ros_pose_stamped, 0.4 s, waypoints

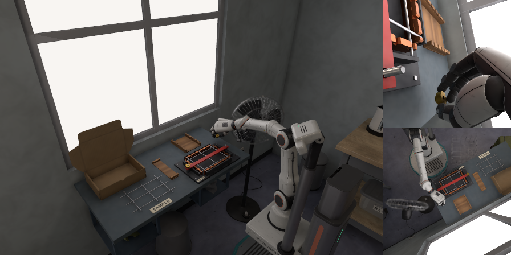R 735 -140 55, 52 -32 -79, 71 67 19, 14, tips 20 50 175, 35 90 179, 9 80 175, -14 60 79, -31 60 72. Base. Camera -381 1093 1101, 65 -56 -51, -66 -75 0
pose: {position: {x: 0.7352, y: -0.1399, z: 0.0553}, orientation: {x: 0.402, y: 0.857, z: -0.038, w: 0.321}}
gripper: {position: 0.0144}
thumb: {thumb_x: 0.0200, thumb_y: 0.0497, thumb_z: 0.1753}
index: {index_x: 0.0351, index_y: 0.0904, index_z: 0.1789}
middle: {middle_x: 0.0087, middle_y: 0.0803, middle_z: 0.1748}
ring: {ring_x: -0.0143, ring_y: 0.0604, ring_z: 0.0791}
little: {little_x: -0.0312, little_y: 0.0595, little_z: 0.0715}
base: {forward: 0.0000, left: 0.0000, turn_left: 0.000}

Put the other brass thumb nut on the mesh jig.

pose: {position: {x: 0.6532, y: -0.1035, z: 0.0854}, orientation: {x: 0.352, y: 0.878, z: -0.024, w: 0.322}}
gripper: {position: 0.0000}
thumb: {thumb_x: 0.0228, thumb_y: 0.0620, thumb_z: 0.1715}
index: {index_x: 0.0318, index_y: 0.0730, index_z: 0.1737}
middle: {middle_x: 0.0087, middle_y: 0.0789, middle_z: 0.1740}
ring: {ring_x: -0.0147, ring_y: 0.0607, ring_z: 0.0791}
little: {little_x: -0.0304, little_y: 0.0592, little_z: 0.0722}
